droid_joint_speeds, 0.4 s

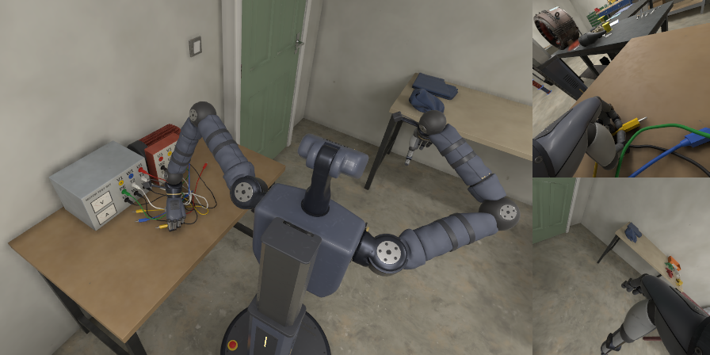R joints 118 47 -78 106 -94 97 -122, 505 -186 397, 0 0 -100, 100 0 0, 96, tips 15 -12 123, 21 106 124, 4 106 125, -13 107 122, -28 104 102. L joints 137 54 115 107 -8 40 -19, 6 564 -5, -15 13 -98, 66 75 0, 0, tips 18 -36 105, 19 -54 107, 6 -43 73, -10 -40 65, -21 -39 59. Torso joints 657. Base. Camera -583 -149 1107, 66 32 -68, 49 -87 7

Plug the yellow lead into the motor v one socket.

[0.00, 0.01, 0.00, 0.00, 0.00, 0.00, 0.00, 0.00, 0.000, 0.000, 0.000, 0.000, 0.000, 0.000, 0.000, 0.000, 0.000, 0.000, 0.000, 0.000, 0.000, 0.000, 0.000, 0.04, -0.08, -0.03, 0.11, 0.02, -0.03, -0.01, 1.00, 0.000, 0.001, 0.003, 0.001, -0.001, 0.005, 0.000, 0.000, -0.007, 0.000, 0.000, -0.007, 0.001, 0.000, -0.006, 0.000, 0.000, 0.000, 0.000]
